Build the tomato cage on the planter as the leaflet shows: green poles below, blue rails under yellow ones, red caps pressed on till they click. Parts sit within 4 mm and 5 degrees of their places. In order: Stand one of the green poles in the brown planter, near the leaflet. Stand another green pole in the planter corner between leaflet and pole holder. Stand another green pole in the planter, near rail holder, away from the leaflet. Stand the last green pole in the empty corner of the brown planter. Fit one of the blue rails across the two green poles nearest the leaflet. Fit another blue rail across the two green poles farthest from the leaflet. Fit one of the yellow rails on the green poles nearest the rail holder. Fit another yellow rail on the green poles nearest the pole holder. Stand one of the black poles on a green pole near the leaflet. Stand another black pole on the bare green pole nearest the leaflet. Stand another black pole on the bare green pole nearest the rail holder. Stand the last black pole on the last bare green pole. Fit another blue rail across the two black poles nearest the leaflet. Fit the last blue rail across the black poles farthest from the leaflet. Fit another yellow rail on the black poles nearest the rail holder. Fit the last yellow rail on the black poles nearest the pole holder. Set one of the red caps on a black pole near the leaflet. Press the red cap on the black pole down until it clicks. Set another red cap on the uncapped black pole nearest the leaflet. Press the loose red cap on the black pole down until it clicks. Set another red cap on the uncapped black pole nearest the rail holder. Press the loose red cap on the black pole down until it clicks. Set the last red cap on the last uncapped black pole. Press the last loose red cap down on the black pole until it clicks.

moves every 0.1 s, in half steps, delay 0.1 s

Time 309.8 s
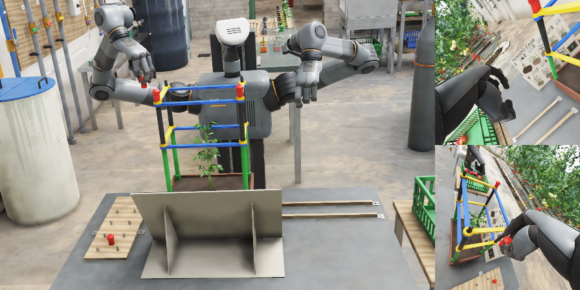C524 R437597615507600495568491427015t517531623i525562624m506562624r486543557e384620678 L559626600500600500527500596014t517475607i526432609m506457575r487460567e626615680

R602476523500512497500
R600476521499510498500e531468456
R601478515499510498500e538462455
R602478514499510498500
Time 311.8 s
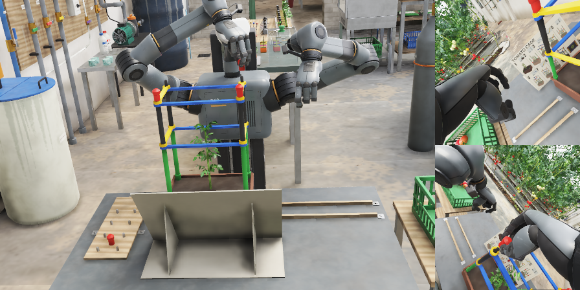C524 R513592625509599492545489411015t517530623i525562624m506562624r486543556e420596649 L559626599500600500527500596014t517475607i526432609m506457575r487460567e626615680

hold
hold
R498508501
R498516501498498501500
R498518501
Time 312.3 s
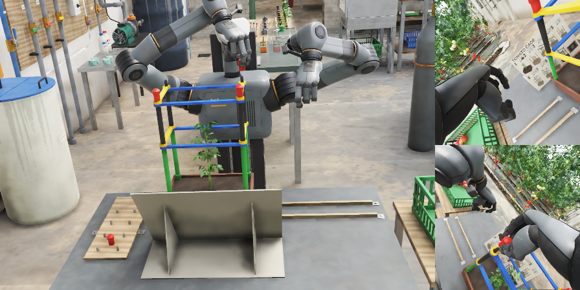C524 R513593625509599492545489411015t517530623i525562624m506562624r486543556e419596649 L559626599500600500527500596014t517475607i526432609m506457575r487460567e626615680

R501518502
R501516502
R500514500
R500512500
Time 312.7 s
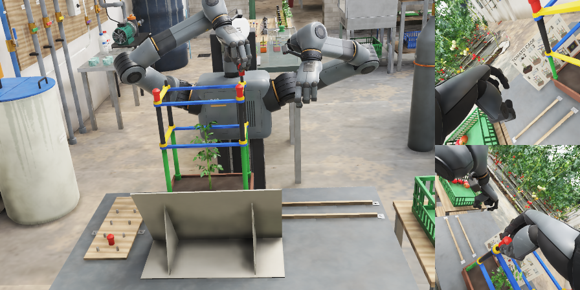C524 R513597625508599492546489412015t517530623i525562624m506562624r486543556e418598648 L559626599500600500527500596014t517475607i526432609m506457575r487460567e626615680

R500512500
R500510500
R500508500
hold
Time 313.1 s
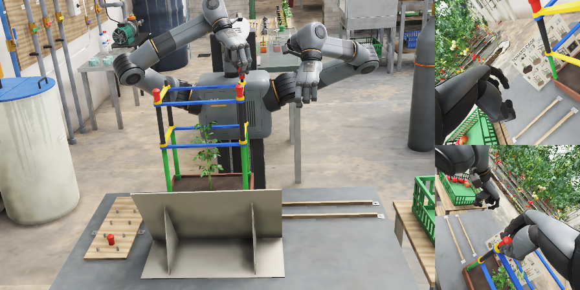C524 R513599625508599492546489412015t517530623i525562624m506562624r486543556e417599648 L559626599500600500527500596014t517475607i526432609m506457575r487460567e626615680

R498502501
hold
R500500500
Rt501512497i500494498m500493497
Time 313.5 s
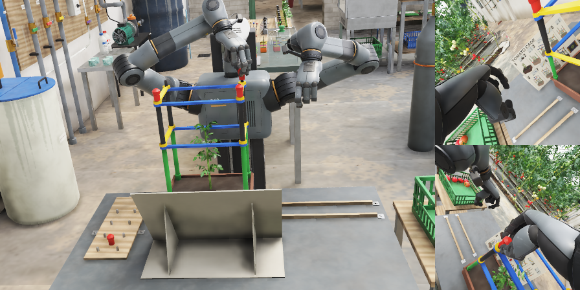C524 R513600625508599492546489412015t517530623i525562624m506562624r486543556e417599648 L559626599500600500527500596014t517475607i526432609m506457575r487460567e626615680

R500506500t500504499i500498499m500498499
R500512500t500499500i500501500m500501500
Rt500499500i500501500m500501500
Rt500498500i500502500m500502500
Rt500498500i500503500m500502500
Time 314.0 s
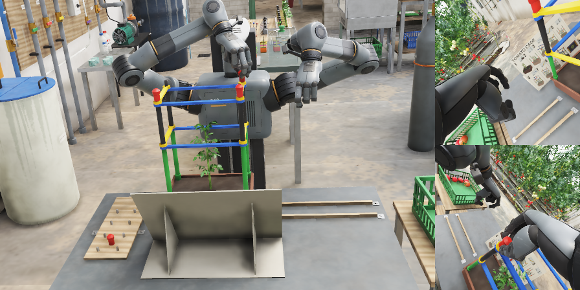C524 R513602625508599492546489412019t517528623i525563624m506564624r486543556e416600648 L559626599500600500527500596014t517475607i526432609m506457575r487460567e626615680

R500494500t500497500i500504500m500504500
R500474500i500504500m500504500r500500501
R500458500r500499505
R500470503r500497507
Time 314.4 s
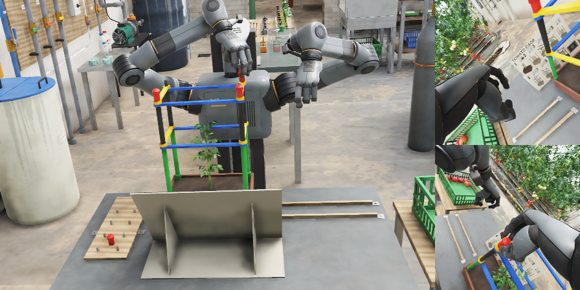C524 R513599624508599492546489412025t517526623i525567624m506567624r486543556e417599648 L559626599500600500527500596014t517475607i526432609m506457575r487460567e626615680

R500490503i500501500r500498507
Rr500499505
Rr500500504
Rt500502500i500498500m500497500
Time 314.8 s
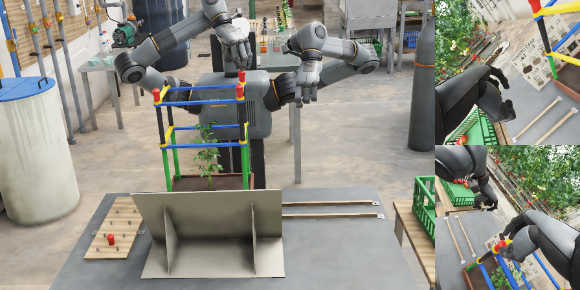C524 R513595625508599492546489412027t517525623i526569624m506569625r487540564e418598648 L559626599500600500527500596014t517475607i526432609m506457575r487460567e626615680

R502500499t500504500i500496500m500495500
Rt500504500m500495500
Rt500504500i500496500m500495500
Rt500503500i500496500m500495500
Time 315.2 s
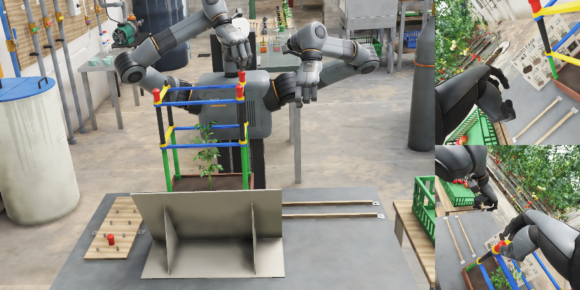C524 R513595624508599492546489412021t517528623i525566624m506565625r487540566e419598648 L559626599500600500527500596014t517475607i526432609m506457575r487460567e626615680

Rt500503500i500496500m500495500
Rt500503500i500496500m500495500
Rt500504500i500496500m500495500
Ri500496500m500495500
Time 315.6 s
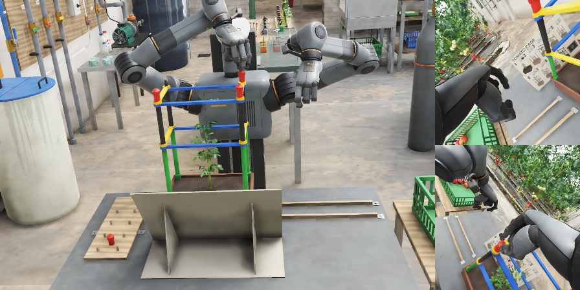C524 R513595624508599492546489412012t517532623i525561624m506559625r487540566e419598648 L559626599500600500527500596014t517475607i526432609m506457575r487460567e626615680

Rt500504500i500496500m500495500
Rt500504500i500495500m500495500
Rt500504500i500495500m500497500
Rt500504500i500495500
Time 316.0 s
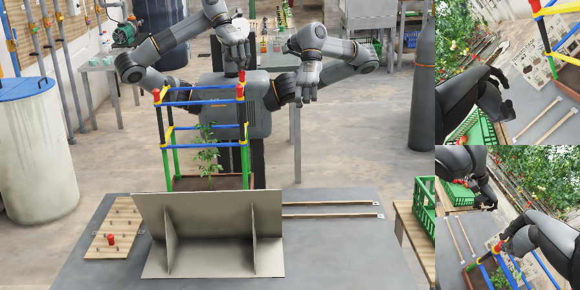C524 R513595624508599492546489412002t517536623i524556625m506553625r487540566e419598648 L559626599500600500527500596014t517475607i526432609m506457575r487460567e626615680

Rt500504500
Rt500504500
Rt501508497i500495498m500496498r500500499
Rt502521491i499488495m500490494r500500497
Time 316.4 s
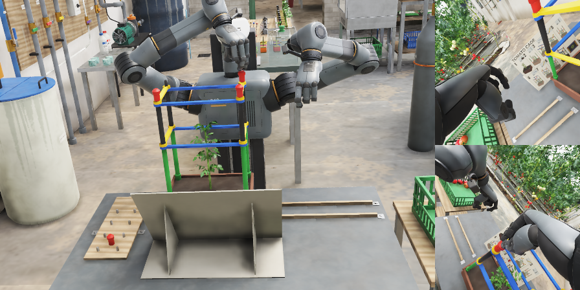C524 R513595624508599492546489412000t517540624i524553625m506551625r487540566e419598648 L559626599500600500527500596014t517475607i526432609m506457575r487460567e626615680

R500502500t503525488i499485494m500488493
Rt502516493i499490496m500493496r500500497
R500504500t502508497i499494498m500498499r500500497
R500508500t500499500i500499499m500502501r500500497
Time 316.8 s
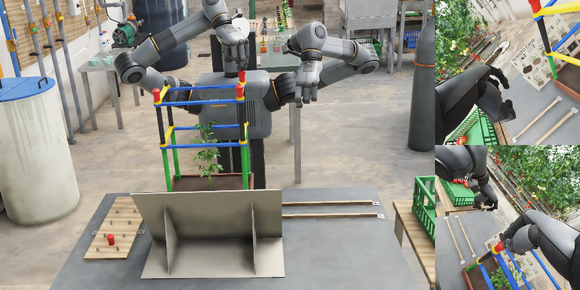C524 R513596624508599492546489412000t516543622i524551625m506548623r487540563e419598648 L559626599500600500527500596014t517475607i526432609m506457575r487460567e626615680

R500514500r500500497
R502522499t501505497i500495498m500498499r500501498
R502528496t503519491i499487495m500491495
R501534494t505532482i498480490m500484490r500501499
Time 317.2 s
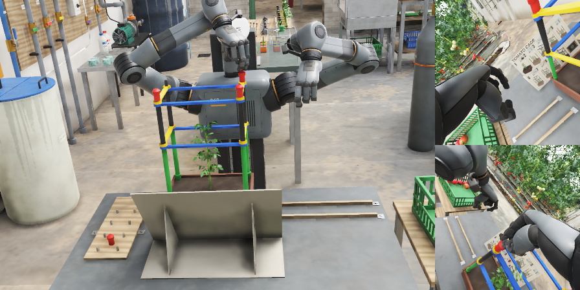C524 R513596625509599491546488412000t517543622i524553625m506550623r487541560e418598648 L559626600500600500527500596014t517475607i526432609m506457575r487460567e626615680

R501534494t505532482i498480490r500501498
R502536493t505529483m500484491
Rt505524488i498481492m500486493
Rt504520491i499483493m500488495
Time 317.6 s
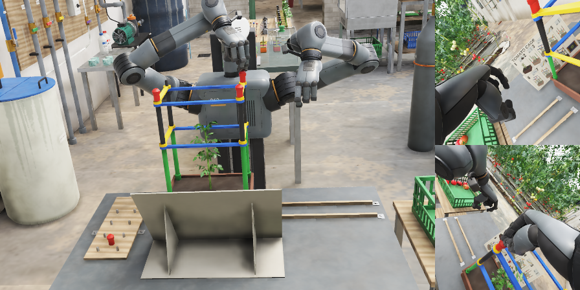C524 R513597625510599490546486412000t516547620i524553625m506548622r487542558e417599648 L559626600500600500527500596014t517475607i526432609m506457575r487460567e626615680

Rt503515494i499486494m500491496r500500501
Rt502510496i499488495m500493497
R502532493t502507498i499490496m500495498r500500502
R502510493t501499500i500496498m500502500r500499503
R498484491t500484503i501510500m500514502r500499505
R475460482503504503500t499475503i502517500m500527503r500498507
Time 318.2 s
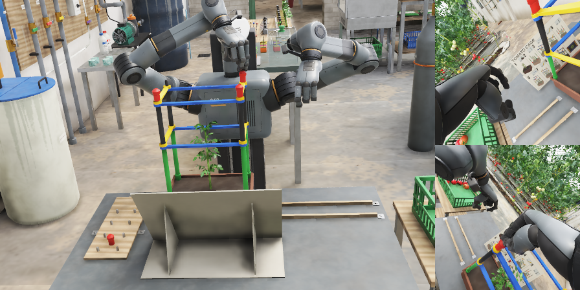C524 R513597625509599491546488412000t517546621i524554625m506548623r487542560e418599648 L559626600500600500527500596014t517475607i526432609m506457575r487460567e626615680

R447444476500506500500t499476502i501515500m500523501r500499505e485486520
R421452470500506500500i501512499
R406466461500506500500m500504499r500500501
R402480454501508502500
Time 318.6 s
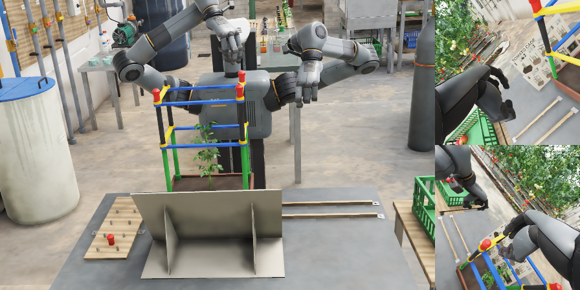C524 R503587620508599492543489410033t517522624i526570625m506573625r487540566e415597651 L559626600500600500527500596014t517475607i526432609m506457575r487460567e626615680

R402484451501508502500
R403488455498508501500
R402492456498508501500
R400496458501508502500e463518525
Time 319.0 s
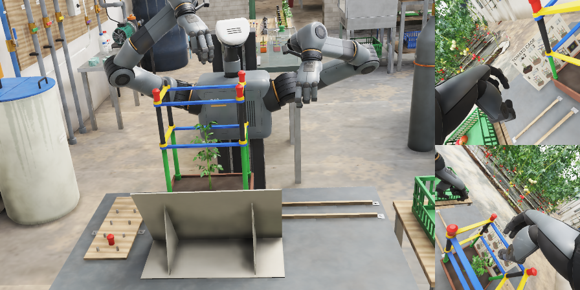C524 R482583610507599492538490408038t516520624i526574624m506574625r487540566e406602655 L559626599500600500527500596014t517475607i526432609m506457575r487460567e626615680

R401502455501508502500e466518525
R403508455501506502500e468522524
R402514454501506502500
R403520455498508501500
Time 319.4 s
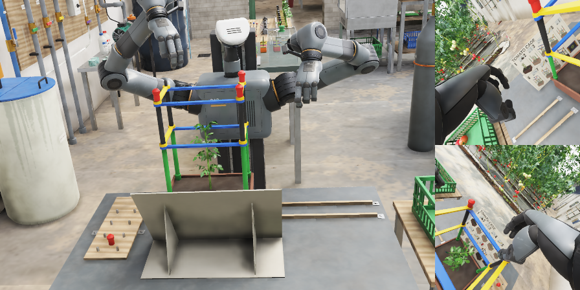C524 R460584600506600492533491406038t516520624i526574624m506574625r487540566e399606660 L559626599500600500527500596014t517475607i526432609m506457575r487460567e626615680

R403524455498508501500
R405528457500508500500
R406534458501508502500
R409538458501508502500
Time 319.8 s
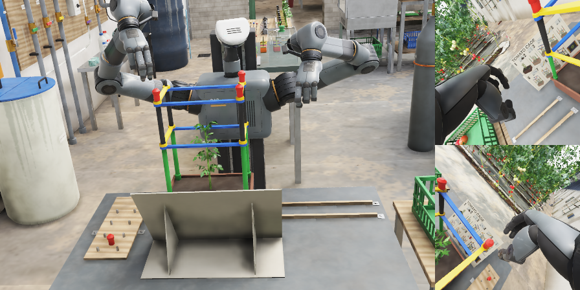C524 R438589590505600492527491404038t516520624i526574624m506574625r487540566e393612665 L559626599500600500527500596014t517475607i526432609m506457575r487460567e626615680

R409544458500508500500
R416552461498508501500e479520525
R418562464500508503500
R426570467501508502500
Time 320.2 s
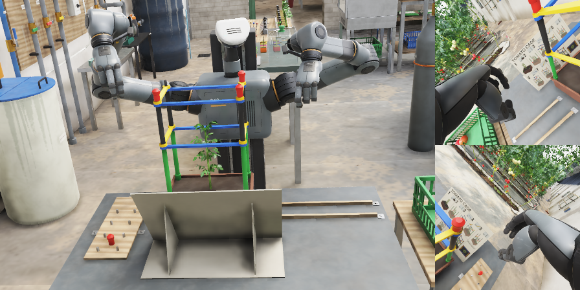C524 R418599581504600492522491403038t516520624i526574624m506574625r487540566e389616669 L559626599500600500527500596014t517475607i526432609m506457575r487460567e626615680

R435580471500508500500
R446590475500506500500
R455596480500506500500
R466602484500508500500
